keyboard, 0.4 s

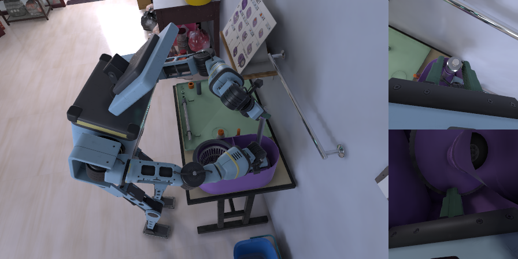R 210 1156 653, 8 99 11, 98 -9 15, 0. L 223 786 712, 64 72 27, 39 0 -92, 37. Base. Camera 1959, -6 77 63, 100 7 0

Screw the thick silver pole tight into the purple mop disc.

L> a1 s1 q19
